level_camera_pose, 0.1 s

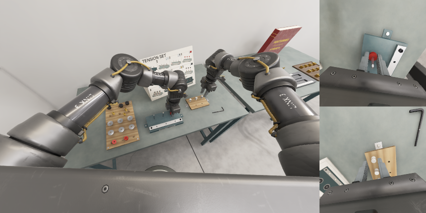R 327 587 544, 0 100 0, 30 0 -95, 29. L 82 614 389, 0 100 0, 30 0 -95, 23. Base. Camera 644, 0 81 59, 100 0 0
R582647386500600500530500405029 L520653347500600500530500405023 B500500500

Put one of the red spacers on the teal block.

L520654347500600500530500405037
